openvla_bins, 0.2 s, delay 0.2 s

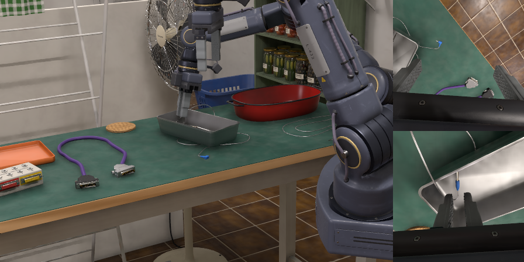R -42 -54 1932, -15 98 12, 42 18 -89, 16. L 30 -167 1557, 3 95 31, -29 30 -91, 110. Camera 596, -3 -95 -31

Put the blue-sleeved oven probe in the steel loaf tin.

137 104 118 128 128 128 130 128 128 128 128 128 128 255
